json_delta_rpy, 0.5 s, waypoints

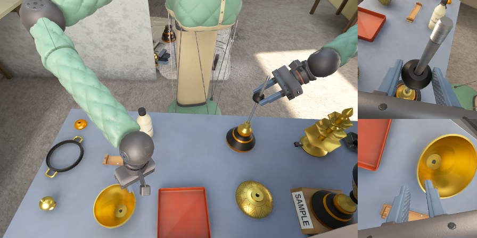R 889 -394 147, 10 -20 -97, 50 -84 22, 24. L 673 73 290, 1 -79 -61, -100 -1 1, 47. Base. Camera 1137 -276 792, -62 7 -78, 12 99 0

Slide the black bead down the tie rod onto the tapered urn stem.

{"right": {"position": {"x": 0.4, "y": -13.1, "z": -50.5}, "rotation": {"roll": 0.2, "pitch": -0.6, "yaw": 0.0}}, "left": {"position": {"x": -0.4, "y": -0.1, "z": -112.3}, "rotation": {"roll": 0.2, "pitch": -0.1, "yaw": 0.1}, "grip": 0.33}}
